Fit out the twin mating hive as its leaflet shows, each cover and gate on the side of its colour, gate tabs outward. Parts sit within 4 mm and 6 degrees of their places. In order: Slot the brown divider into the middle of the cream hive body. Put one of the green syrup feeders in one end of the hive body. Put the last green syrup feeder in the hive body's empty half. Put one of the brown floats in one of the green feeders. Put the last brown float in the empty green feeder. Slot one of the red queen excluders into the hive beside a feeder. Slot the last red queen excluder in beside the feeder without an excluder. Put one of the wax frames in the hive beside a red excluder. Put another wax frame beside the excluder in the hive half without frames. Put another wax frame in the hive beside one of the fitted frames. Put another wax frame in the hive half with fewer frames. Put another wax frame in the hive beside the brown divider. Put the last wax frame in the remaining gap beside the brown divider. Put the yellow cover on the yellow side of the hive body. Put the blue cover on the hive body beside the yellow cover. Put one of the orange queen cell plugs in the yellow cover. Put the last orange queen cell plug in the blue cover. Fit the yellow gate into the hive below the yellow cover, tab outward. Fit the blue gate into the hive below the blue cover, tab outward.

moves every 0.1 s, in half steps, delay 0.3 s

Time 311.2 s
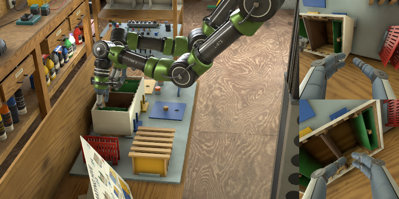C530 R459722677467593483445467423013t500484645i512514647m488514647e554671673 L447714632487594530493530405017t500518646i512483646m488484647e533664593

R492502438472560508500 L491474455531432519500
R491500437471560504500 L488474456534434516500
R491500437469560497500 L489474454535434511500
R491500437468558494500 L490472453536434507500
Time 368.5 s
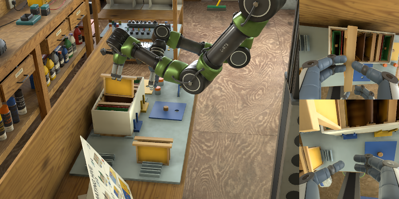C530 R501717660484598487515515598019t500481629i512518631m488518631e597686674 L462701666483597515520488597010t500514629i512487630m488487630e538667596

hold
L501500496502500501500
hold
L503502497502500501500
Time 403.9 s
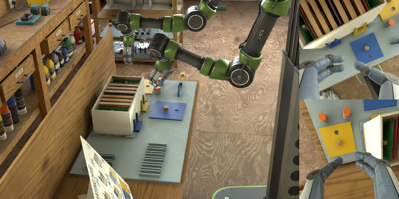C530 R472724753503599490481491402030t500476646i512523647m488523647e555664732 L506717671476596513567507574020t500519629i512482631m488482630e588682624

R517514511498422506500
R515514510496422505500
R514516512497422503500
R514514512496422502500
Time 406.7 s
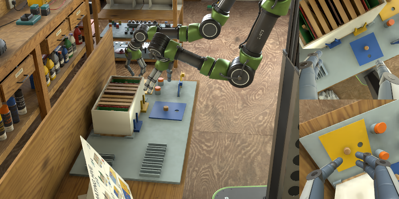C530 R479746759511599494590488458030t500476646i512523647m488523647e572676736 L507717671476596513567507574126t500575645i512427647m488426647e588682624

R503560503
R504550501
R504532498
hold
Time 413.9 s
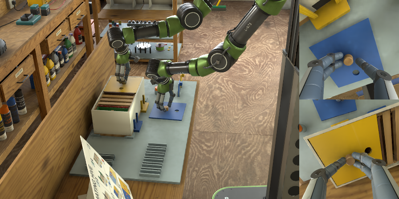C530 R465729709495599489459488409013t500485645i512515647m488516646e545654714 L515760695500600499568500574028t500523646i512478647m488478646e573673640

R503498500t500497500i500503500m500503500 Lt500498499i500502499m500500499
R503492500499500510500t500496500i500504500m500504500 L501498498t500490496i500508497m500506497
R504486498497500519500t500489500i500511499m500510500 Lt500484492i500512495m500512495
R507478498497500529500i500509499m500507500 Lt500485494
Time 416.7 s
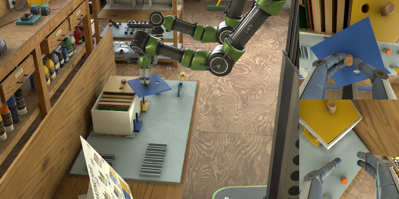C530 R491723740453588509447464577038t500472645i512527647m488527647e592683731 L489719681502600502503498600013t500516644i512486646m488485646e568673632

R528504535474566472500 L405502448502424501500
R528504535476566469500 L406502447500426503500
R526504535479564466500 L412502452500430503500
R526504535481564463500 L429500460502442504500
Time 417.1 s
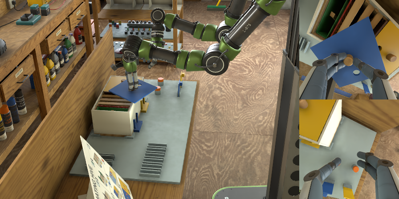C530 R496724746470595509481485597038t500472645i512527647m488527647e591683733 L471720671500600504457496590013t500516644i512486646m488485646e562669630

R527506533484566463500 L448500472502456504500
R531506534487570476500 L473498482500474503500
R534506537492572488500 L489498491
R539506538497576497500
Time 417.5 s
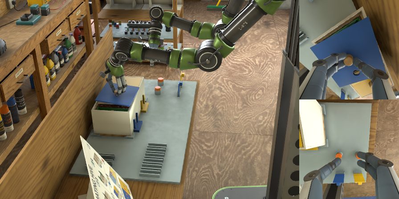C530 R501726753495600504519497598038t500472645i512527647m488527647e587682737 L458720664498600505427495568013t500516644i512486646m488485646e556665629

R537512537499574502500
R532540530500564503500
R523568522500548503500
R512578513502528501500 L501498498
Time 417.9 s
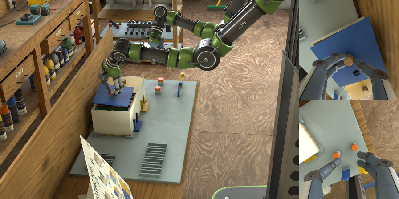C530 R507727760501600500560499580038t500472645i512527647m488527647e594684736 L456720663497600505423495564013t500516644i512486646m488485646e556665629

R506566505
R504538501
R504516498
hold
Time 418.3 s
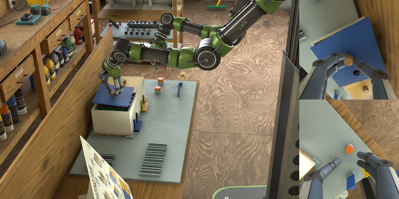C530 R510740763500600500576500565038t500472645i512527647m488527647e600685734 L456720663497600505423495564013t500516644i512486646m488485646e556664629

hold
hold
R501514498 L501504498498504496500
R500534497 L501510498496506492500
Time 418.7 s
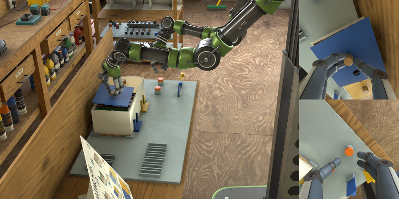C530 R510742763500600500576500565038t500472645i512527647m488527647e600685734 L456720663497600505423495564013t500516644i512486646m488485646e556665629

R500554497500502500500 L501516498496504492500
R500562497 L503518500
R501556498 L504520498
R504542498 L504520498t500482492m500518492
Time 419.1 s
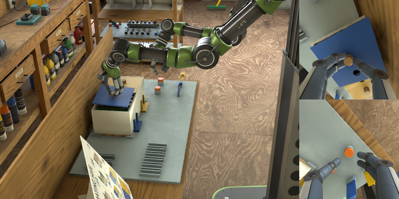C530 R510747763500600500576500565038t500472645i512527647m488527647e600685734 L456722663501600503425499566013t500516644i512486646m488485646e553662630

R504522498 L504518498
L504512495
L506508492
L508504491498500499500
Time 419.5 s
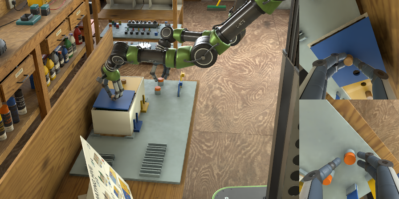C530 R510756763500600500577500564038t500472645i512527647m488527647e599685734 L456726663501600503425499566013t500516644i512486646m488485646e553662630

L506504492497500497500
L505504497495500496500
L503506500494500495500
L502504501
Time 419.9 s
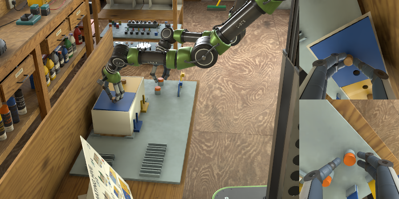C530 R510756763500600500577500564038t500472645i512527647m488527647e599685734 L457727662502600502425500566013t500516644i512486646m488486646e553662630

L503502503497500497500
L503498500
hold
hold
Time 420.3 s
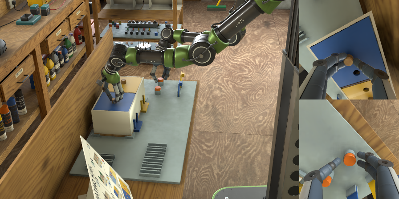C530 R510756763500600500577500564038t500472645i512527647m488527647e599685734 L456729662505600499425504566013t500516644i512486646m488486646e551660631

Rt500508500i500492500m500495500 Lt500490497i500508497m500509497
R501498498500500503500t500511500i500489500 Lt500501500i500501500m500501500
Ri500493500m500494500 L504498498t500501500i500499500m500499500
R503498497499498502500t500504500i500495500m500494500 L504498498t500502500i500497500m500497500
Rt500499500i500500499m500494500 L504490498t500503500i500496500m500496500
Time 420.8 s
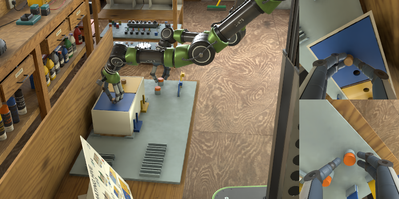C530 R510756763500600500577500564032t500476645i512524647m488525647e599685734 L456729662505600499425504566014t500517645i512486646m488485646e551660631

Rt500503499i500496499m500498499 L503480497t500508500i500490500m500491500
Rt500510497i500493498m500495498 L501468498t500510500i500490500m500491500
R501496498t500512496i500492498m500495498 L501462498t500506500
R501480498m500494498 L503464500m500496500
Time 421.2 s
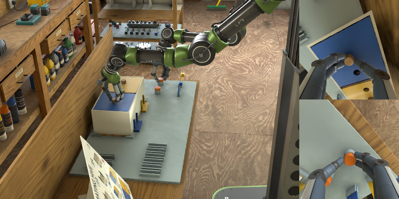C530 R510756763499600500576501565024t500479646i512520647m488520647e599685734 L457728662505600499425504566021t500521645i512482647m488482646e551660631

R503462500i500491497m500493497 L504470498
R503440500m500492497 L504482498
R503422500
R501400496
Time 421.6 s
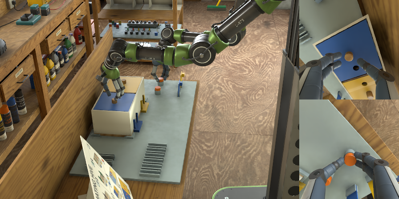C530 R509754763499600500576501565022t500482645i512520647m488520647e599685734 L456722663504600499425504566037t500528645i512474647m488474646e552661631

R496384489t500511496i500490497
R480388465500500503500t500512496i500489497m500491498
R462404439500500506500t500513495i500488496m500490497
R446434412501500508500
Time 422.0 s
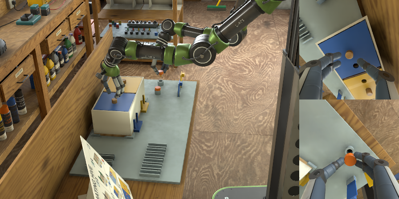C530 R510740762499600500576501565021t500481645i512520647m488520646e600685733 L457721662505600499425504566037t500528645i512473647m488473646e552661631

R435456398502500510500
R428472390502500510500
R427478388502500513500
R428480387502500513500
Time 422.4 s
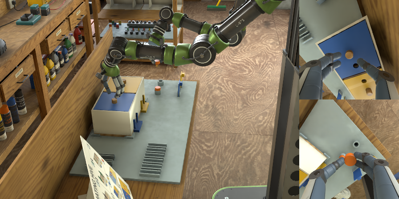C530 R502724752495600500576503565021t500482645i512520647m488520647e598685732 L457721663505600499425504566037t500528645i512473647m488473646e552661631

R428480387501500514500
R428478387500500513500
R427478388500500513500
R428478390501500511500
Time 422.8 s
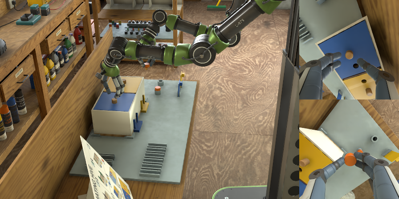C530 R489720732489599502576507565021t500482645i512520647m488520647e592684729 L456721662505600499425504566037t500528645i512473647m488473646e552661631

R428480390502500513500
R430484391502500513500
R436494399501500511500
R456512426501500508500
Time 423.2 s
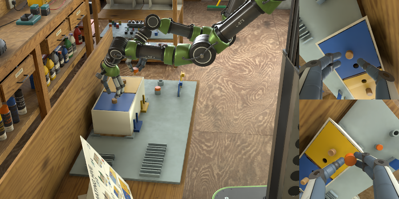C530 R476717712482598503575511565021t500482645i512520647m488520647e583681724 L456721662505600499425504566037t500528645i512473647m488473646e552661631

R474530457 L503496500
R491528482499500504500
hold
hold
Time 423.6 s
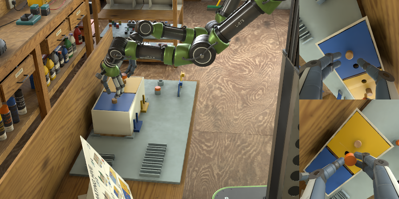C530 R465717696477597505575515565021t500482645i512520647m488520647e576678719 L456721662505600499425504566037t500528645i512473647m488473646e552661631

hold
hold
R499514502
R495528503
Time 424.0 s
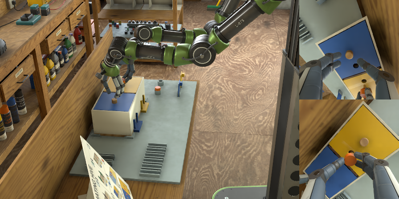C530 R464720694475597504575516565021t500482645i512520647m488520647e576678719 L456720662505600499425504566037t500528645i512473647m488473646e552661631

R495532503
R496528502500500500500
R498520499
R503514497
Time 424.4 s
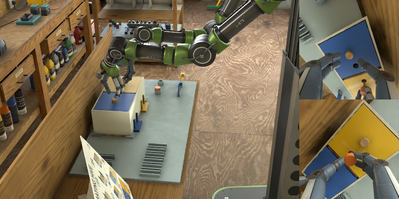C530 R463723695476597504575516565021t500482645i512520647m488520647e576678719 L456720662505600499425504566037t500528645i512473647m488473646e552661631

R505508497500500497500
R507506498500500494500
R506502502499500492500
R505500507498500487500
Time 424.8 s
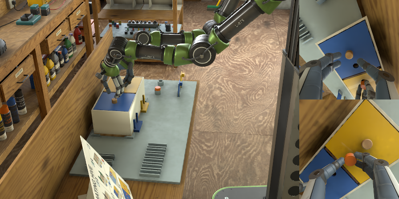C530 R463727695476597504575516565021t500482645i512520647m488520647e575677719 L456720662505600499425504566037t500528645i512473647m488473646e552661631

R499502507496500480500
R495504503495500472500
R492506501495500472500
R493504499495500475500
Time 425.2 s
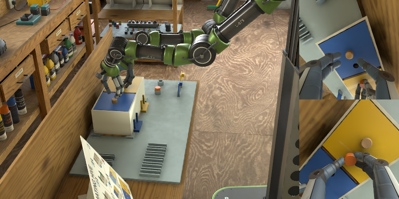C530 R463728695482598503575512565021t500482645i512520647m488520647e572676719 L456720662505600499425504566037t500528645i512473647m488473646e552661631

R496502499497500485500
hold
hold
hold
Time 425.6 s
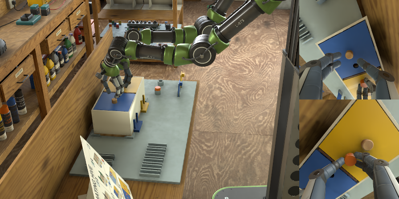C530 R462729695498600500577502564021t500482645i512520647m488520646e562670718 L456720662505600499425504566037t500528645i512473647m488473646e552661631

Rt500510497i500490497m500492498
Rt500503499i500497499m500497499
Rt500499500i500501500m500501500
R503496500t500498500i500502500m500502500
R503482500t500497500i500504500m500504500
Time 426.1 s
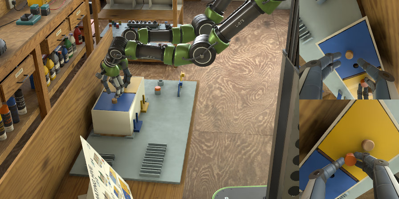C530 R462729695500600500577500564021t500482645i512520647m488520646e562670718 L456720662505600499425504566037t500528645i512473647m488473646e552661631

R504462501t500497500i500504500m500504500 L504498501499502502500
R513440500502498501500 L513494509499506502500
R528432500502496504500t500497500m500501500 L526490519500512503500
R564456502505490510500t500497500 L538484532502516504500
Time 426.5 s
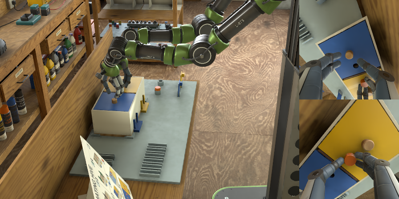C530 R462728695500600500576500564027t500478645i512523647m488523647e562670718 L456720662505600499425504566037t500528645i512473647m488473646e552661631

R597490503508484515500 L547480540502520507500
R621516506510480519500 L546482536503518505500
R627524505510478522500 L538484530502516504500
R627528505510478522500 L523492517
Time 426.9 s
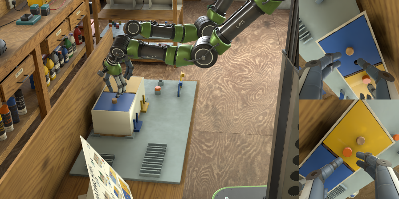C530 R468718696496600502574502567033t500475645i512525647m488525647e572676719 L460719666503600499430503571037t500528645i512473647m488473646e557665632

R624530505510478522500 L509496508
R624528505507480522500
R625528507507480522500
R627526508507480522500
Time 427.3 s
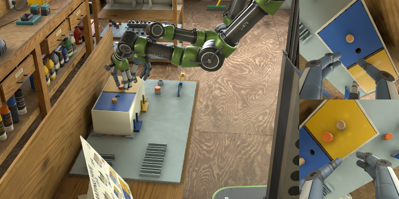C530 R490722697481598506564507577034t500474645i512525647m488525647e599685723 L466717671500600499436500577037t500528645i512473647m488473646e560667632

R627526508506478521500
R621526506505480522500
R613526506503482521500
R591520507503486518500
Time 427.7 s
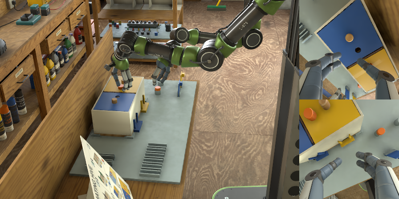C530 R511727698467594508552511584034t500474645i512525647m488525647e627686728 L466717671500600499436501577037t500528645i512473647m488473646e560667632

R567514504502488513500
R538508501
hold
hold
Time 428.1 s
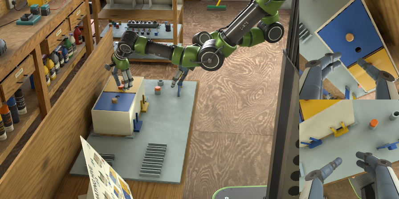C530 R530731700455589505541515590034t500474645i512525647m488525647e647680734 L466717671500600499436501577037t500528645i512473647m488473646e560667632

hold
hold
B500499499
B499492495
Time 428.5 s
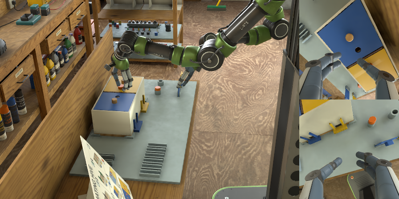C530 R533732700453588505539516591034t500474645i512525647m488525647e650679735 L466717671500600499436501577037t500528645i512473647m488473646e560667632

B497480488
R503500505499500502500 B495467480
B493456473
R504500514 B491448468
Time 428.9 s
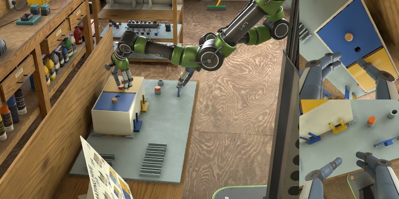C530 R533732702454588506540515590034t500474645i512525647m488525647e651679738 L466717674500600500437500578037t500528645i512473647m488473646e560667637

B491446467
B492449469
B493456473
B494467479
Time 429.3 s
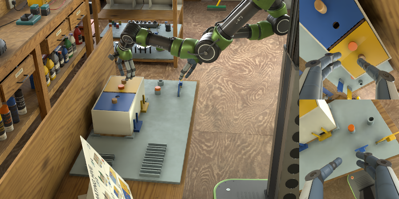C530 R540732731454588509547516587034t500474645i512525647m488525647e661679757 L471717709500600499444501583037t500528645i512473647m488473646e561667665

B497481487
hold
R499498492
hold
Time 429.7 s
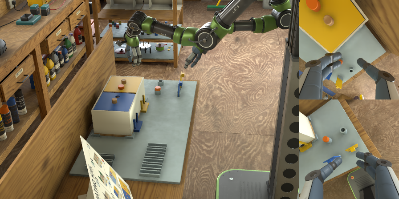C530 R548732756454588512553517583034t500474645i512525647m488525647e669679770 L477717738500600499450501586037t500528645i512473647m488473646e563667684

hold
hold
hold
hold
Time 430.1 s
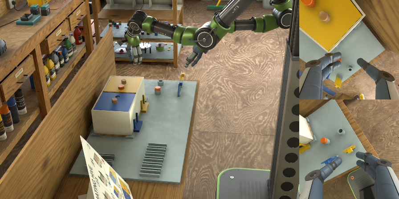C530 R548732754455588513554516583034t500474645i512525647m488525647e669679770 L477717737500600500450500587037t500528645i512473647m488473646e563667684

hold
hold
hold
hold
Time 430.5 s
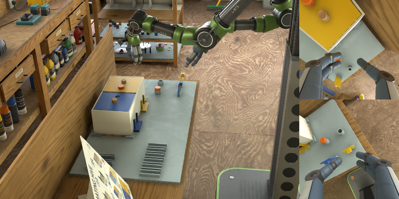C530 R548732756454588512554516583034t500474645i512525647m488525647e669679770 L477717739500600499450501587037t500528645i512473647m488473646e563667684

hold
L516510500
L533524499
L554546498
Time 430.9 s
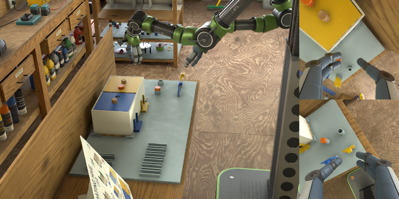C530 R548732755455588512554516583034t500474645i512525647m488525647e669679770 L477717738500600499450501587037t500528645i512473647m488473646e563667684

L571560497
L581570498
L585574496
L584574497
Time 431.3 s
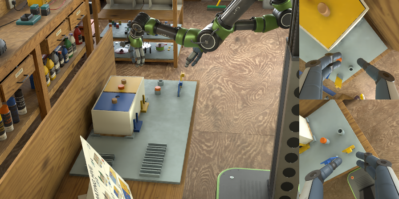C530 R548732755455588512554516583034t500474645i512525647m488525647e669679770 L483722738500600499450501587037t500528645i512473647m488473646e570672682

L578570498
L564556499503500500500
L548540499
L528522498
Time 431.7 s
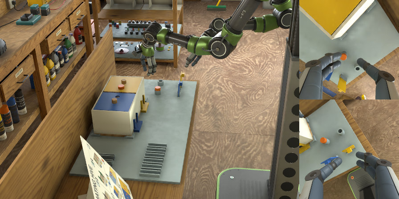C530 R548732755454588512554516583034t500474645i512525647m488525647e669679770 L497735738500600499450501587037t500528645i512473647m488473646e582678678

L513508498500500500500
hold
hold
hold
